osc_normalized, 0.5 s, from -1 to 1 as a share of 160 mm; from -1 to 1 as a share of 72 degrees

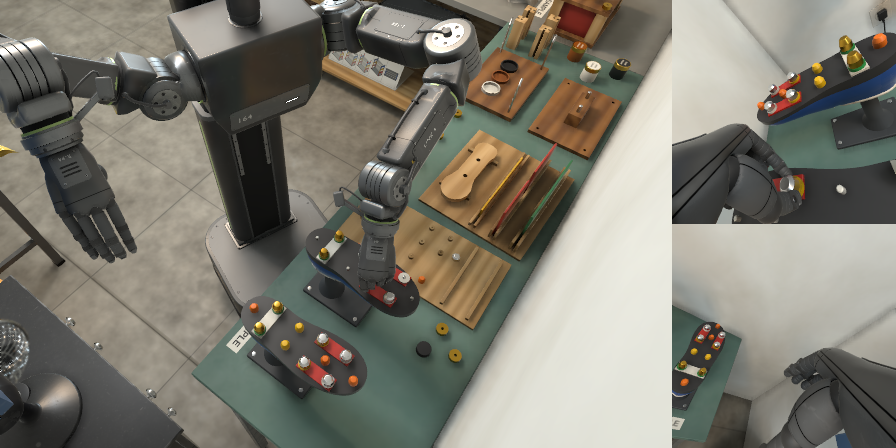R 434 -368 476, 0 0 -100, 100 0 0, 81, tips 13 -10 103, 18 89 104, 3 90 105, -11 90 102, -24 88 86. L 572 -37 198, -1 2 -100, -78 63 2, 5, tips 12 -27 104, 13 -52 105, 6 -38 53, -9 -36 48, -18 -35 43. Base. Camera 891 -315 1015, -47 30 -83, 52 85 2

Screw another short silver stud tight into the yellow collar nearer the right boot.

[0.000, -0.003, -0.001, 0.000, 0.000, 0.000, -1.00, 0.000, 0.000, 0.000, 0.000, 0.000, 0.000, 0.000, 0.000, 0.000, 0.000, 0.000, 0.000, 0.000, 0.000, 0.000, -0.001, 0.000, 0.000, -0.003, 0.001, -0.597, 1.00, 0.000, 0.000, 0.000, -0.002, -0.013, 0.010, 0.000, 0.000, 0.000, 0.000, 0.000, 0.000, 0.000, 0.000, 0.000, 0.000, 0.000, 0.000]
